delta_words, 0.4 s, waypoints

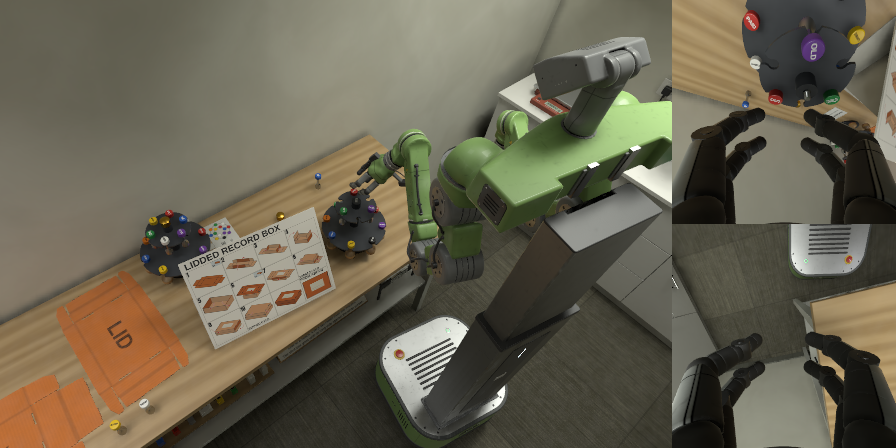R 594 1176 1137, 0 100 0, -90 0 -44, 46, tips 18 -31 146, 18 31 147, -18 31 147, -18 -31 147. L 120 1056 992, -51 83 23, -42 0 -91, 41, tips 19 29 146, 18 -29 147, -18 -28 147, -18 28 146. Base. Camera 1324, 3 79 61, 100 -4 0

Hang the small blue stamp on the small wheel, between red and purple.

R away 1 tipaway 0 open 1t500500500i500500500m500500500r500500500 L left 70 down 62 away 106 tipnear 2 cw 9 tipright 4t500500501i500500500m500500500r500500500 B500500500
